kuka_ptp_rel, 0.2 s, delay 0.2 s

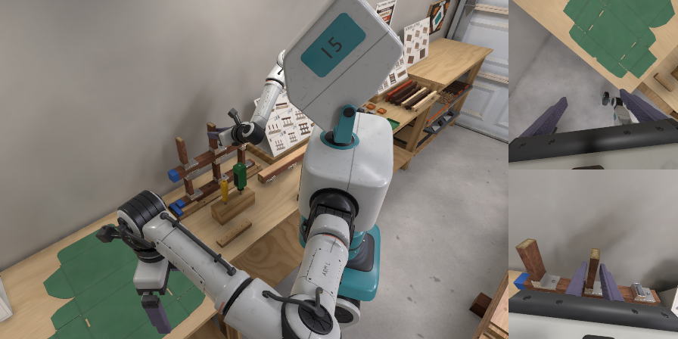R joints 117 30 -128 123 -139 93 -53, 561 -239 319, 80 -43 -42, -47 -88 0, 31. L joints 4 110 13 105 114 -101 38, 346 455 383, 0 0 -100, 33 -94 0, 128. Torso joints 382. Base. Camera 63 718 1020, 25 -72 -64, -95 -32 -1

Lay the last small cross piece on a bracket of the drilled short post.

R: PTP_REL {A1 1.40, A2 -3.02, A3 3.66, A4 3.37, A5 7.63, A6 4.99, A7 -0.63}
L: PTP_REL {A1 -0.03, A2 -0.01, A3 -0.01, A4 -0.05, A5 -0.02, A6 0.01, A7 -0.05}
